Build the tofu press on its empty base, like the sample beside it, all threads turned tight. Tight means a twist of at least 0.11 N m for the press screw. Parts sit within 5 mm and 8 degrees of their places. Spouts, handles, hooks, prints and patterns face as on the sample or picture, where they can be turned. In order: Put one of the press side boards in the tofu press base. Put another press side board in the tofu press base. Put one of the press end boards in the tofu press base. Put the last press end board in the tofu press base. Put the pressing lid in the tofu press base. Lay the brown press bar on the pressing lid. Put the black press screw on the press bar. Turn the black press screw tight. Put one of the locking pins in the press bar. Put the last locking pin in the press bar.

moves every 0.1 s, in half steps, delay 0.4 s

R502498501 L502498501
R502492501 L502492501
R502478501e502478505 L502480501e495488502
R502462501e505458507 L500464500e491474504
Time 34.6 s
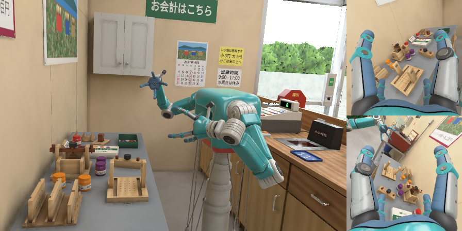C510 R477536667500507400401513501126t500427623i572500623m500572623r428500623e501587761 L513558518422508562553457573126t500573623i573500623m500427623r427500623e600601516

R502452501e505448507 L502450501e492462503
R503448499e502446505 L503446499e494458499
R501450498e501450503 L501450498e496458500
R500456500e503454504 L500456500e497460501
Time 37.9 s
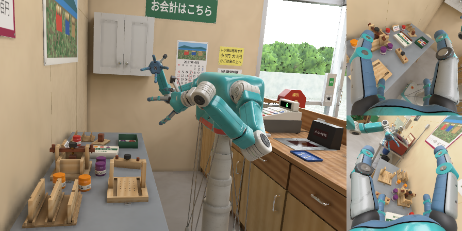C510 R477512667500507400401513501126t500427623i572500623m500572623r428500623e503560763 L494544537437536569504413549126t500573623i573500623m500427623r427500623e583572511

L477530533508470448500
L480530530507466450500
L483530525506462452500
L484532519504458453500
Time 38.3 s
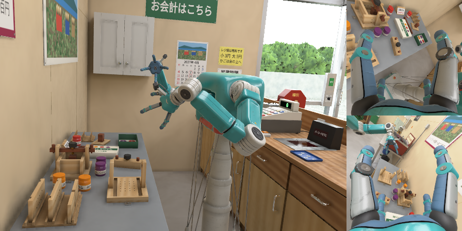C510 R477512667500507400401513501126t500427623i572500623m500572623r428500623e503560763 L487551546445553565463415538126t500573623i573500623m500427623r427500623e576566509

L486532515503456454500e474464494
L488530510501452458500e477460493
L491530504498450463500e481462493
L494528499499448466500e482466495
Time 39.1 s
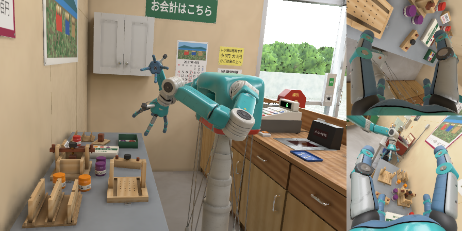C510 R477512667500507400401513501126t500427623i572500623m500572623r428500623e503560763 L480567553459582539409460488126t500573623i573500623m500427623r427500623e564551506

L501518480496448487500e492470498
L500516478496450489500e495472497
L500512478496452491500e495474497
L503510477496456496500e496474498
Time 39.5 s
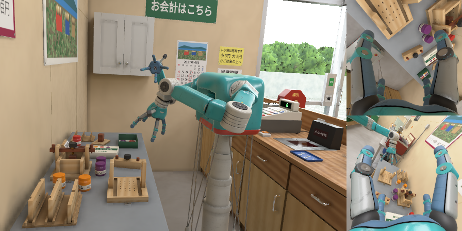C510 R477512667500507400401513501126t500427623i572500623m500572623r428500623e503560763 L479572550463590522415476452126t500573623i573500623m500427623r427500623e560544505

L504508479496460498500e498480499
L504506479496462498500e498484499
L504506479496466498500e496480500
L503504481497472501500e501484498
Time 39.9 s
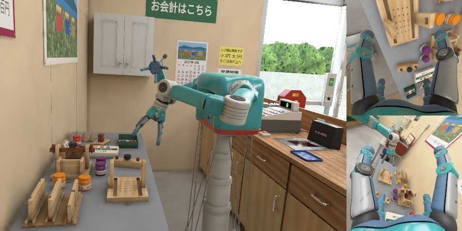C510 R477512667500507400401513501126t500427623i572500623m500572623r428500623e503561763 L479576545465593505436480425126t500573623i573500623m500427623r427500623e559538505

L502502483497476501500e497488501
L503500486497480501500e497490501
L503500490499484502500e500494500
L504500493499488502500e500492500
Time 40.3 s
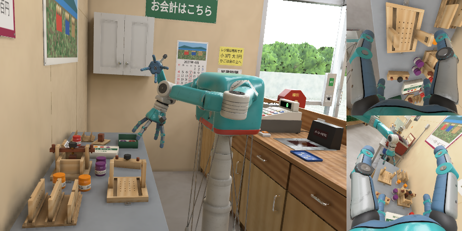C510 R477513667500507400401513501126t500427623i572500623m500572623r428500623e503561763 L479579540466594493458479412126t500573623i573500623m500427623r427500623e558534505

Le500496500
L503496499500498500500
hold
hold
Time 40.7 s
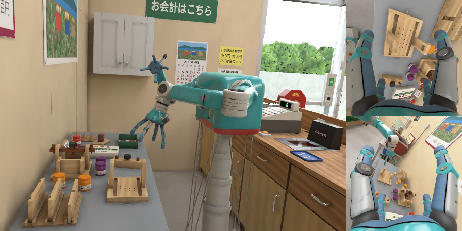C510 R477512667500507400401513501126t500427623i572500623m500572623r428500623e503560763 L480579537466593487472477407126t500573623i573500623m500427623r427500623e558531504

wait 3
L502496501
hold
L502496501
L502496501
hold
B500500502
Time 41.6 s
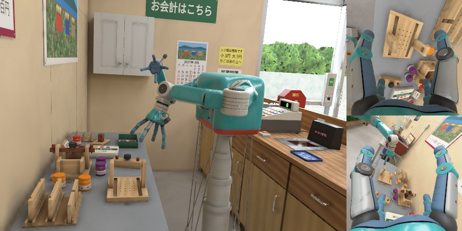C510 R477512667500507400401513501126t500427623i572500623m500572623r428500623e503560763 L480579537467593487473477406126t500573623i573500623m500427623r427500623e558531504

B500500509
B500500520
B500500532
R504496497 L505496498 B500501542
B500503550
B500504558
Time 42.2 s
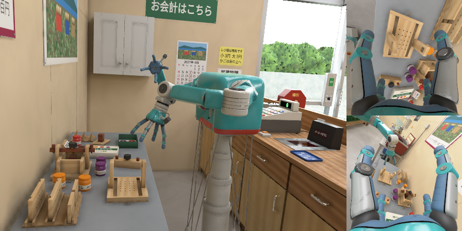C510 R477512667501507400401513500126t500427623i572500623m500572623r428500623e502560763 L481579536467593486474477406126t500573623i573500623m500427623r427500623e559531504

L500500500 B500505566
L503498499 B500507571
R501498498 B500509574
B501512577
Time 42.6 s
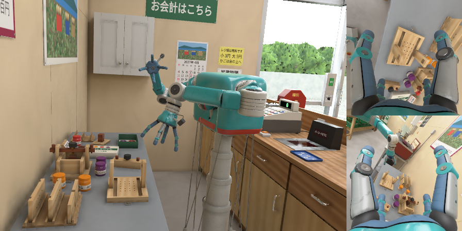C510 R476512656512507401401513489126t500427623i572500623m500572623r428500623e489560754 L494579527468593483485477404126t500573623i573500623m500427623r427500623e576531504

B501514578
B501516576
B502519574
B503521573
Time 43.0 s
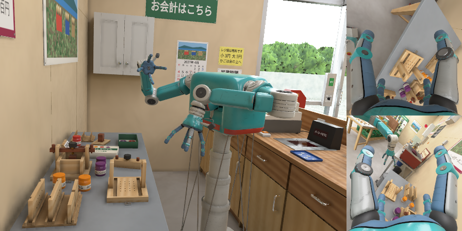C510 R476512636532507406406513469126t500427623i572500623m500572623r428500623e469560735 L521579513473593476505477403126t500573623i573500623m500427623r427500623e605530508

B504523564
B504525554
B503527543
L498498499 B502529532
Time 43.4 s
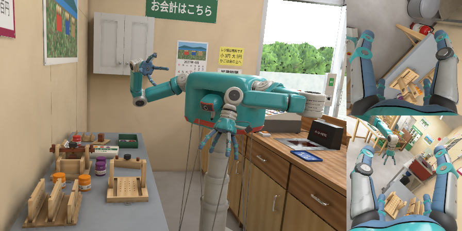C510 R481512614553507416416513448126t500427623i572500623m500572623r428500623e451560709 L553578506479593471527477407126t500573623i573500623m500427623r427500623e636530520

B502530530
B501531524
R500498500 B501533510
R498498504 B503533505
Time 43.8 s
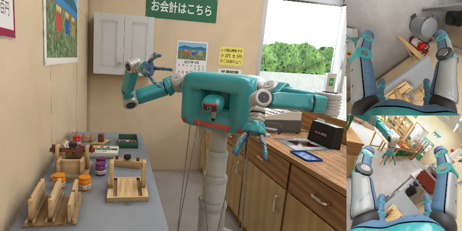C510 R487512596568507427427513433126t500427623i572500623m500572623r428500623e440560684 L578579503485593467544477413126t500573623i573500623m500427623r427500623e657530533

L501496503 B511533500
L500498500 B522534490
B533533482
B544532479
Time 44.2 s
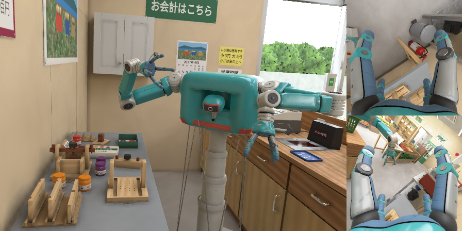C510 R490512590573507432432513428126t500427623i572500623m500572623r428500623e437560674 L587579503487593467550477416126t500573623i573500623m500427623r427500623e664531539

R496500498 B552531478
B557530478
B562529478
B565528478
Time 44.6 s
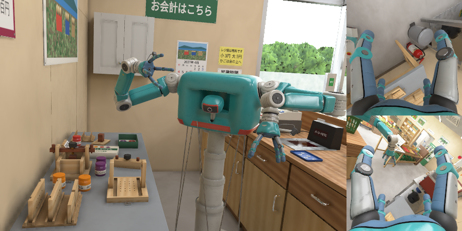C510 R488512580575507435434512426126t500427623i572500623m500572623r428500623e431560661 L588579496488593466553477419126t500573623i573500623m500427623r427500623e663531534

B564527478
B562526478
B557525477
L502496505 B550524477
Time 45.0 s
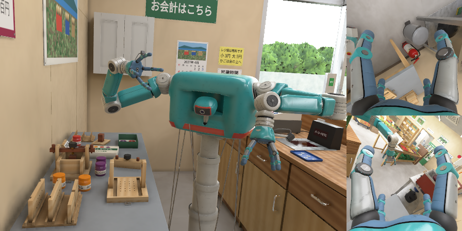C510 R476512558575507435434512426126t500427623i572500623m500572623r428500623e419560640 L576578475488593466553477419126t500573623i573500623m500427623r427500623e651531512

R501496503 B540524477
B530523477
B518523476
B507523475
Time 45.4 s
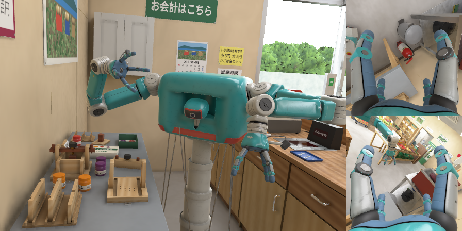C510 R462513535576507435435513426126t500427623i572500623m500572623r428500623e406560617 L563579451488593466553477419126t500573623i573500623m500427623r427500623e639531490

B502523472
B500521480
L501498498 B499520477
B499520470
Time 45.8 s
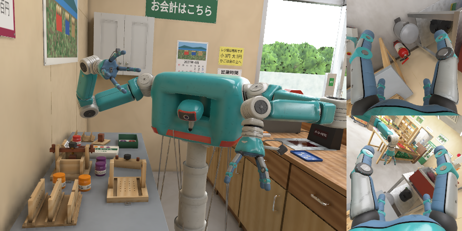C510 R456513523575507435434513426126t500427623i572500623m500572623r428500623e400560606 L556579440489593466553477419126t500573623i573500623m500427623r427500623e632531478

B499518466
B499517458
R499498502 B500516451
L497498501 B500515444
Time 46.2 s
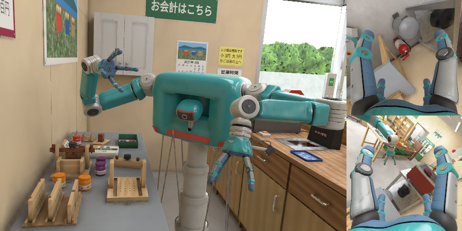C510 R452512530570507429428513431126t500427623i572500623m500572623r428500623e403560616 L545579438486593467546477414126t500573623i573500623m500427623r427500623e623531470

B500513434
R501498503 B500511431
L500498500 B500509430
R500498500 B501507425
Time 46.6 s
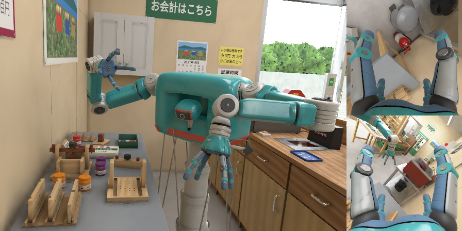C510 R447512541561507421421513440126t500427623i572500623m500572623r428500623e408560632 L528579439482593469536477410126t500573623i573500623m500427623r427500623e610531460

B502505422
B502503419
L497498501 B502501417
B503498417
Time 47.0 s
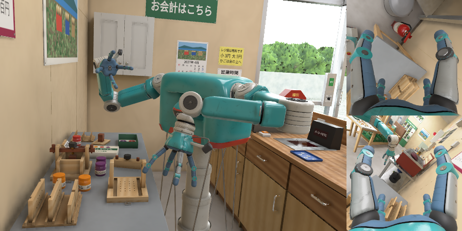C510 R441512560543507410410513458126t500427623i572500623m500572623r428500623e423560657 L499579443476593473516477404126t500573623i573500623m500427623r427500623e584531448

R499498502 B503496417
B503494418
B503491422
B502489428
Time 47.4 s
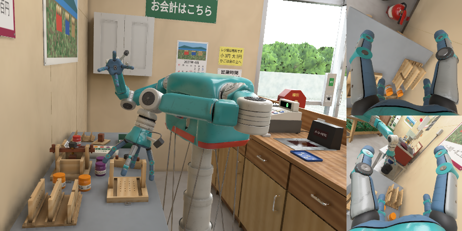C510 R439512582521507403403513480126t500427623i572500623m500572623r428500623e444560681 L468579455470593480494477403126t500573623i573500623m500427623r427500623e552531440

L500498500 B501487433
B501484437
B500482444
B500480451
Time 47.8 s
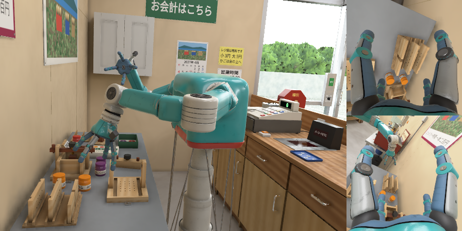C510 R441512606497507400401513504126t500427623i572500623m500572623r428500623e470560700 L439579475466593488470477407126t500573623i573500623m500427623r427500623e515531440

B500478453
B501477459
R498498499 B502475465
B503474473
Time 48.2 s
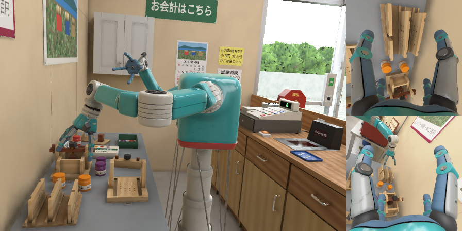C510 R446512623478507403404513523126t500427623i572500623m500572623r428500623e492560710 L419579495465593494453477415126t500573623i573500623m500427623r427500623e488531445

L503498499 B503473483
L504498497 B504473492
hold
hold
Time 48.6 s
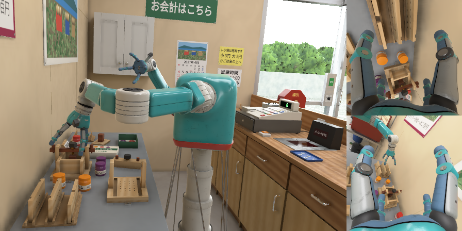C510 R451512632466507406407513534126t500427623i572500623m500572623r428500623e508560714 L410579508464593498443477421126t500573623i573500623m500427623r427500623e472531451

hold
R501498498
hold
L503496499
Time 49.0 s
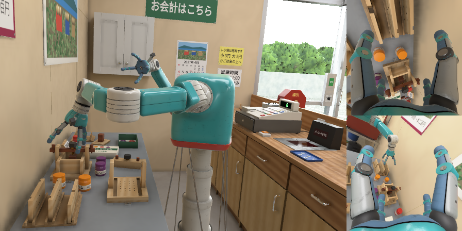C510 R453512635463507407408513538126t500427623i572500623m500572623r428500623e513560714 L407579513464593500440477423126t500573623i573500623m500427623r427500623e467531454

hold
hold
hold
L500504487501500498500t500497500i497500500m500503500r503500500 B500500500
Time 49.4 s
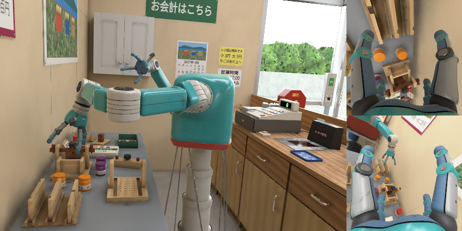C510 R452513635463507407408513537126t500427623i572500623m500572623r428500623e512560714 L407579512464593500441477423126t500573623i573500623m500427623r427500623e468531453

L498512472501498494500t500489500i489500500m500511500r511500500
L502518456500498491500t500488500i488500500m500512500r512500500
L495528439498496490500t500490500i489500500m500511500r511500500
R495500497 L489538425499494488500t500493500i489500500m500511500r511500500
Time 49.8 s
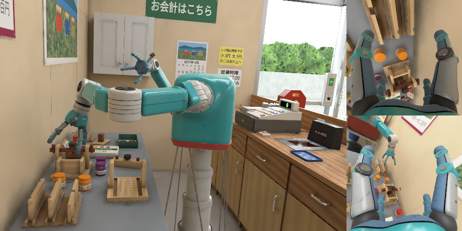C510 R453512634463507407408513537126t500427623i572500623m500572623r428500623e512560714 L407579512464593500441477423126t500573623i573500623m500427623r427500623e468531453

L494542414501494485500t500495500i489500500m500511500r511500500
R507494499 L497542413500494482500t500495500i489500500m500511500r511500500
R505496503 L490542417500494478500t500494500i489500500m500511500r511500500
L489540425502496474500t500493500i489500500m500511500r511500500
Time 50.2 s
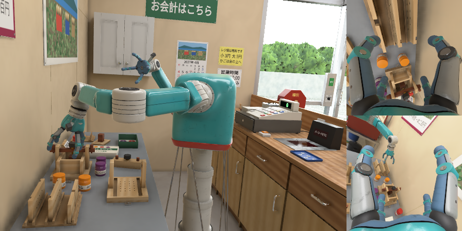C510 R453512635463507407408513537126t500427623i572500623m500572623r428500623e512560714 L407584503470595499441480422107t500560623i560500623m500440623r440500623e472531450

L492532436502496474500t500492500i488500500m500512500r512500500
L496522451501496480500t500491500i488500500m500512500r512500500
L498514468500498487500t500491500i488500500m500512500r512500500
L499506484501500494500t500489500i489500500m500511500r511500500
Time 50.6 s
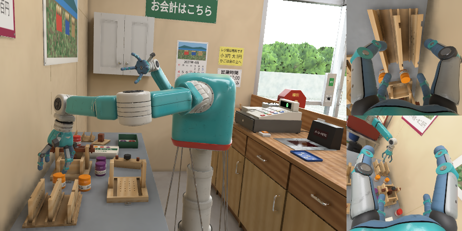C510 R453512634463507407408513537126t500427623i572500623m500572623r428500623e512560714 L405593484483599498443489419087t500553624i547500624m500453624r453500624e475532448

L500500496501500498500t500488500i494500500m500506500r506500500
Lt500487500i496500500m500504500r504500500
Lt500496499i492500498m500508498r508500498
Lt500489496i482500493m500518493r518500493
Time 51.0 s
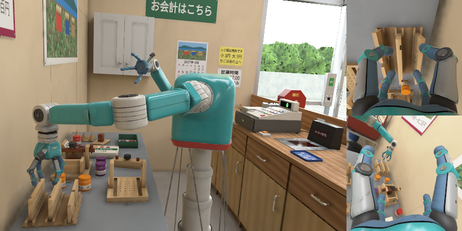C510 R453512634464507407408513537126t500427623i572500623m500572623r428500623e512560714 L404599473499600500444499417063t500543624i534500624m500466624r466500624e472535450

L503498499t500497500i501500500m500499500r499500500
L509510500500498500500i506500502m500494502r494500502
L515526501i509500503m500491503r491500503
L518538500500498500500
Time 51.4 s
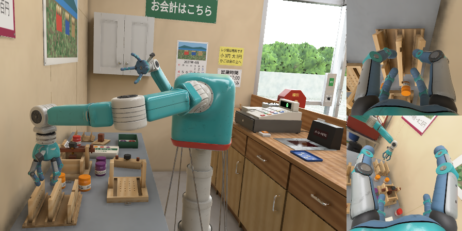C510 R453512635464507407408513537126t500427623i572500623m500572623r428500623e512560714 L404600473500600500444500417042t500529623i526500623m500474623r474500623e472536450

L515544501
L509548500
L504546500
L502538501
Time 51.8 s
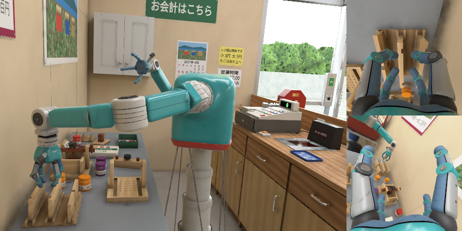C510 R453512635464507407408513537126t500427623i572500623m500572623r428500623e512560714 L405603473500600500444500417038t500526623i525500623m500475623r475500623e473537450

L500526500
L500512500
hold
hold
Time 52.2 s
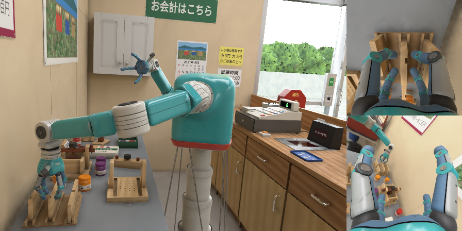C510 R453512635464507407408513537126t500427623i572500623m500572623r428500623e512560714 L407613473500600500445500417039t500526623i526500623m500474623r474500623e474541450

L503496499
Lt500495500i496500500m500504500r504500500
L503498499t500494500i495500500m500505500r505500500
L503500499t500494500i495500500m500505500r505500500
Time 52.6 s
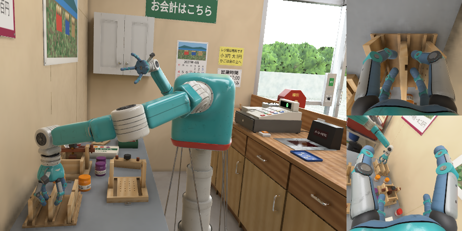C510 R453512634464507407408513537126t500427623i572500623m500572623r428500623e512560714 L407617473500600500445500417039t500526623i526500623m500474623r474500623e473543451

Lt500494500i495500500m500505500r505500500
Lt500494500i495500500m500505500r505500500
Lt500494500i495500500m500505500r505500500
Lt500499500i494500500m500506500r505500500
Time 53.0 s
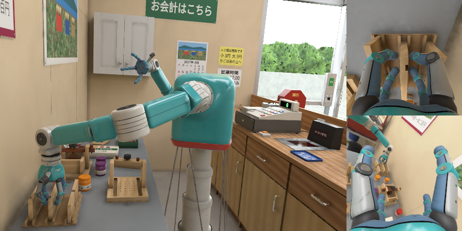C510 R453512635464507407408513537126t500427623i572500623m500572623r428500623e512560714 L407617473500600500445500417031t500522623i523500623m500477623r477500623e473543451

Lt500500499i499500500m500501500r506500500
Lt500493497i493500497m500507497r506500497
Lt500483492i480500489m500520489r519500489
Lt500476486i469500479m500531479r529500479
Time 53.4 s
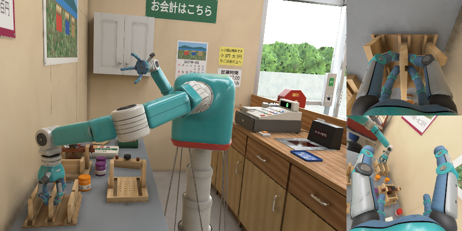C510 R453512635464507407408513537126t500427623i572500623m500572623r428500623e512560714 L407617473500600500445500417021t500516624i518500624m500482624r483500624e473543451

Lt500476484i466500475m500534475r531500477
Li467500476m500533476
L502494501
L502488501
L500470500
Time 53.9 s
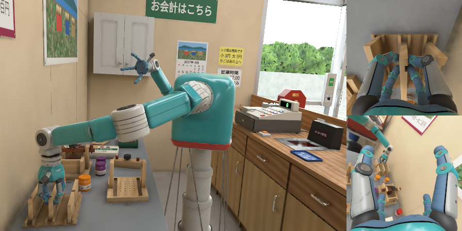C510 R453512634464507407408513537126t500427623i572500623m500572623r428500623e512560714 L407617473500600500445500417017t500514623i516500623m500484623r486500622e473543451

L500450500
L502428501
L502412501
L506404505500506500500
